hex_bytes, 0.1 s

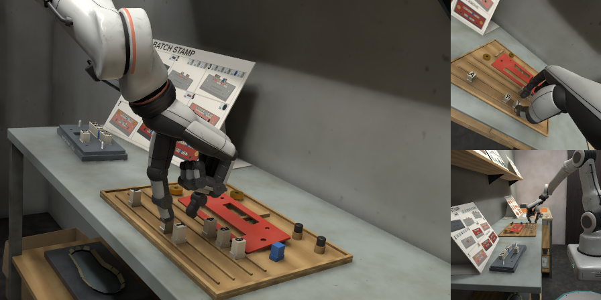R -28 320 756, 1 100 0, 81 -1 58, 9, tips 29 44 177, 30 90 178, 7 58 91, -14 53 83, -30 53 77. Base. Camera 388, 3 27 96, 99 -12 0

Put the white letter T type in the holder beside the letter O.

7F580E85A800800800EF3800800800800800800800800800800800800800800800800800800
